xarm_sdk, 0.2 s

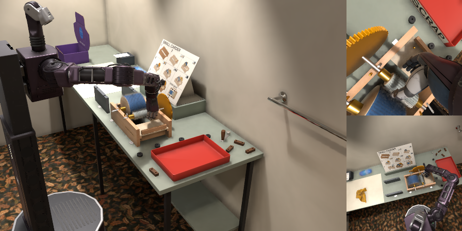R 507 -221 121, 2 70 -72, -1 -72 -70, 60, tips 12 2 105, 18 75 105, 3 75 105, -10 75 103, -23 76 91. Base. Camera -326 -1652 963, 50 73 -47, 83 -56 1
arm.set_servo_cartesian([506.6, -221.1, 120.6, -135.8, -0.2, -1.3])
arm.set_gripper_position(636)
arm.move_thumb(12.5, 2.1, 104.5)
arm.move_index(17.8, 74.8, 105.2)
arm.move_middle(3.4, 75.3, 105.4)
arm.move_ring(-10.5, 75.1, 102.5)
arm.move_little(-23.1, 76.0, 91.3)
base.move(0.0, 0.0, 0.0)

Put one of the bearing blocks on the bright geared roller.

arm.set_servo_cartesian([497.7, -244.9, 132.6, -139.8, 2.0, 9.5])
arm.set_gripper_position(594)
arm.move_thumb(12.6, 4.1, 104.5)
arm.move_index(17.8, 73.5, 105.4)
arm.move_middle(3.4, 73.7, 105.3)
arm.move_ring(-10.5, 75.0, 102.5)
arm.move_little(-23.0, 75.4, 91.4)
base.move(-0.2, 0.1, 0.0)
